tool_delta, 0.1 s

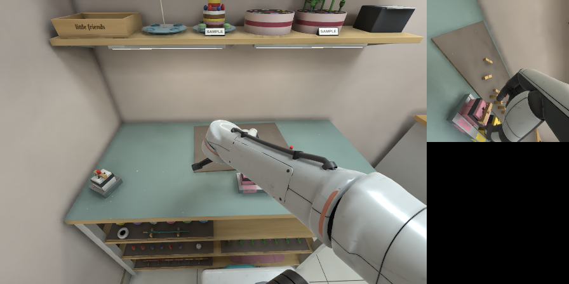R 134 502 448, 51 86 1, -2 0 100, 41, tips 21 23 177, 21 110 178, 9 62 105, -14 58 91, -30 55 84. Base. Camera 621, 0 66 75, 100 0 0

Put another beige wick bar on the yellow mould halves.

R494519479504508509502t500499500i500501500m500500500r500500502l500500499 B500500500
